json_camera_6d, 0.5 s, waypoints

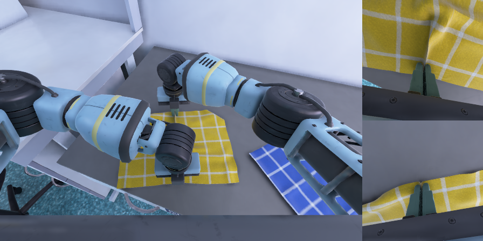R -25 -31 639, 0 57 82, 100 -5 3, 2. L -9 172 494, 0 58 81, 100 -4 3, 2. Base. Head 0 54. Camera 1265, 0 -58 -81
{"right": {"position": [-0.025, -0.031, 0.639], "rotation": [-0.061, -0.817, 0.574, 0.998, -0.050, 0.034], "gripper": 0.002}, "left": {"position": [-0.009, 0.172, 0.494], "rotation": [-0.049, -0.812, 0.582, 0.999, -0.042, 0.025], "gripper": 0.002}, "base": [0.000, 0.000, 0.000], "head": [-0.001, 0.951]}

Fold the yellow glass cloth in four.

{"right": {"position": [-0.026, -0.052, 0.612], "rotation": [-0.061, -0.811, 0.582, 0.998, -0.050, 0.035], "gripper": 0.000}, "left": {"position": [-0.008, 0.154, 0.466], "rotation": [-0.049, -0.811, 0.583, 0.999, -0.043, 0.024], "gripper": 0.000}, "base": [0.000, 0.000, 0.000], "head": [-0.001, 0.950]}
